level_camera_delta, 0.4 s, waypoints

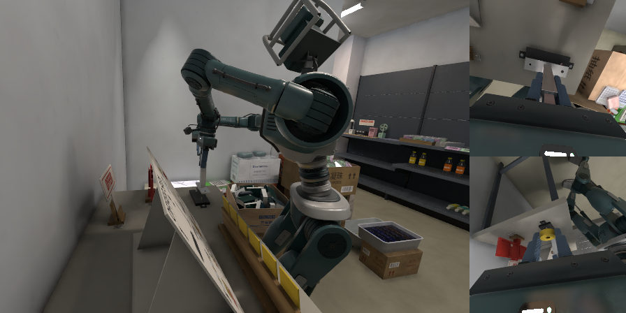R -158 227 1117, 10 81 -57, 98 0 18, 28. L -121 226 878, -10 99 -4, -36 0 93, 22. Base. Camera 377, 1 20 98, 100 -7 0

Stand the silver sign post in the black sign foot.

R500500500500500500494 L492503495500500501478 B500500500
